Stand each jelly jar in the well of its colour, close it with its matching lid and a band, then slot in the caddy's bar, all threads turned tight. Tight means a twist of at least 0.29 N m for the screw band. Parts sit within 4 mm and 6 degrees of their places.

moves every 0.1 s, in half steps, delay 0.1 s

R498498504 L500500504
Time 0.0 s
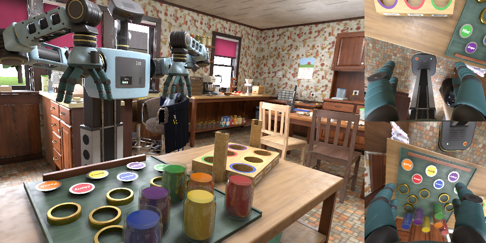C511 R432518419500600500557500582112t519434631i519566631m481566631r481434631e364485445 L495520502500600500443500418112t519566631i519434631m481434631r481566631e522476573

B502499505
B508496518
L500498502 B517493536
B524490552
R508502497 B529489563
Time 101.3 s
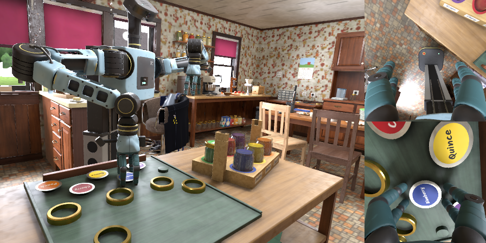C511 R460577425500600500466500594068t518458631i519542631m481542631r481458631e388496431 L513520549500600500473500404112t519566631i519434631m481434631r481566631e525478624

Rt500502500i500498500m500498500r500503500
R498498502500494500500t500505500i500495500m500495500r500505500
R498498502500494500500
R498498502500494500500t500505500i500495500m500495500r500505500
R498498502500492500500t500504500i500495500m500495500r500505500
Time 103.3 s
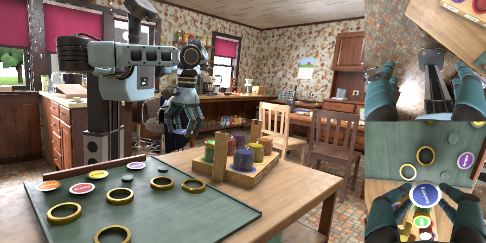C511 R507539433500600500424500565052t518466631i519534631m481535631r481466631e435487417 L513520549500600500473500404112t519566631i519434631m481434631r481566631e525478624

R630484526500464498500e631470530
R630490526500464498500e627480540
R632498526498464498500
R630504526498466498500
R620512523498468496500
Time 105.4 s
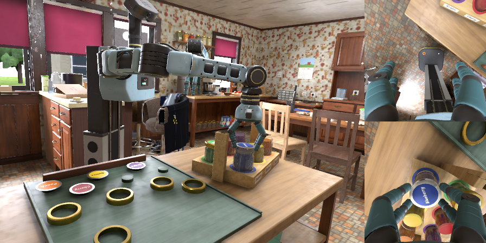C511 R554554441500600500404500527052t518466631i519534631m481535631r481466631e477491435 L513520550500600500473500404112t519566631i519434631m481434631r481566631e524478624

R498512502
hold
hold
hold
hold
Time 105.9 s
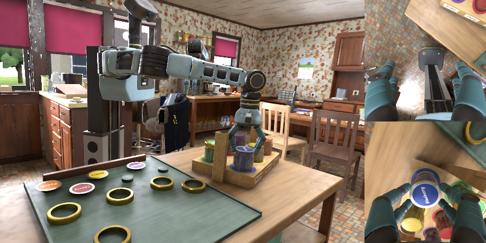C511 R554556441500600500404500527052t518466631i519534631m481535631r481466631e477491436 L513520550500600500473500404112t519566631i519434631m481434631r481566631e524478624

hold
hold
R496500500
hold
hold
R496498500
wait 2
R498500502
R498502502i500499500m500499500
R498498502t500499500i500501500m500501500r500499500
R498490500t500496500i500504500m500504500r500496500
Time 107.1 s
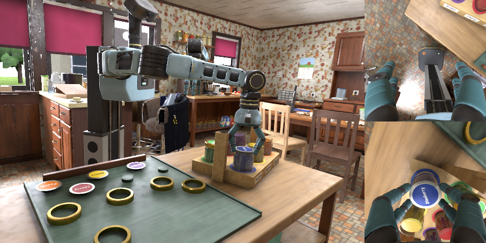C511 R553556441500600500404500527052t518466631i519534631m481535631r481466631e477491435 L513520550500600500473500404112t519566631i519434631m481434631r481566631e524478624

R498468500t500494500i500506500m500506500r500494500
R496446500t500490500i500509500m500509500r500491500
R496416502
R494396498500498500500t500495500
R481398483500490500500
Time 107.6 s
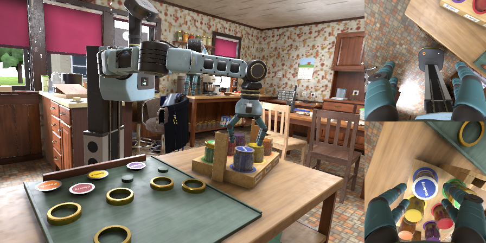C511 R553546441501600500404501527071t518456631i519543631m481543631r481457631e476488435 L513520550500600500473500404112t519566631i519434631m481434631r481566631e524478624

R461414465500480500500
R437440441500468502500r500499500
R422460422500460502500e430484453
R411478412500454502500
R409492411500454500500
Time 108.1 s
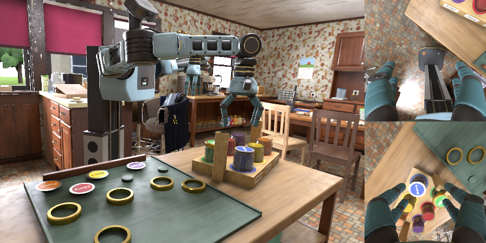C511 R541531429501600500400501504072t518455631i519544631m481544631r481456631e464482426 L513520550500600500473500404112t519566631i519434631m481434631r481566631e524478624

R409508411500452500500
R409520411500452500500
R409536411500452502500
R409548411500452502500
R409554411500452502500
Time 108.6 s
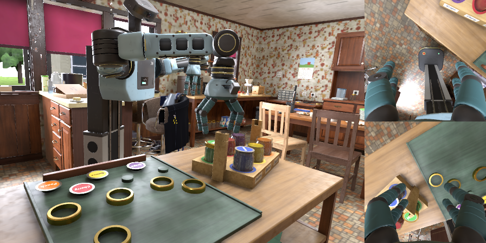C511 R523535411501600500404501472072t518455631i519544631m481544631r481456631e448485419 L513520549500600500473500404112t519566631i519434631m481434631r481566631e524478624

R409556411498452502500
R409554413498452500500
R409554413498452500500
R409554413500452500500
R409554413500452500500
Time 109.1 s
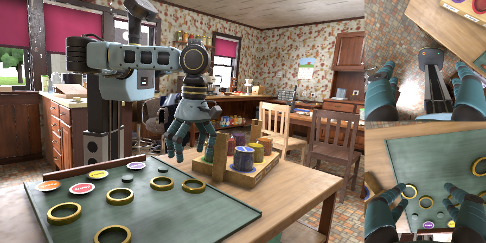C511 R502548389500600500422501437072t518455631i519544631m481544631r481456631e430491416 L513520549500600500473500404112t519566631i519434631m481434631r481566631e524478624

R409556413500452500500
R411554412498452500500
R411554410498452500500
R409554411498452500500
R411554412498452500500
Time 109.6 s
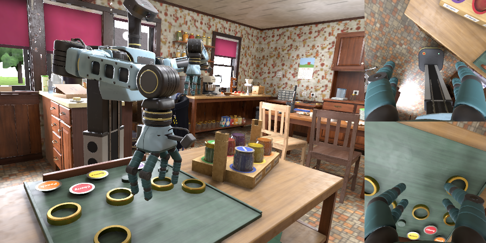C511 R485560372500600501446501416072t518455631i519544631m481544631r481456631e424493417 L513520549500600500473500404112t519566631i519434631m481434631r481566631e524478624

R414552418498454500500
R429544431498462500500
R446536448498470500500
R470522470
hold
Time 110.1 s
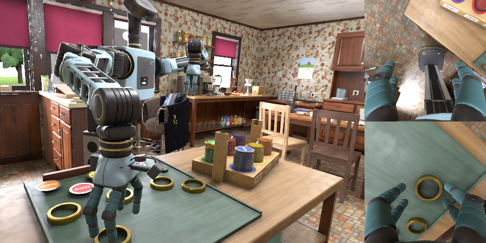C511 R468570355500600501474501403072t518455631i519544631m481544631r481456631e427496417 L513520549500600500473500404112t519566631i519434631m481434631r481566631e524478624

hold
R498496502498500500500
hold
R498500502
R500510504
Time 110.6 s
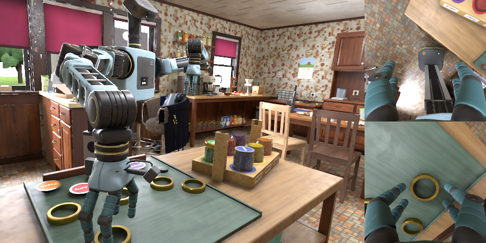C511 R468571355500600500475500403072t518455631i519544631m481544631r481456631e427496417 L513520549500600500473500404112t519566631i519434631m481434631r481566631e524478624

R500520504
R500528504
R498530504
R500526504
R498518502
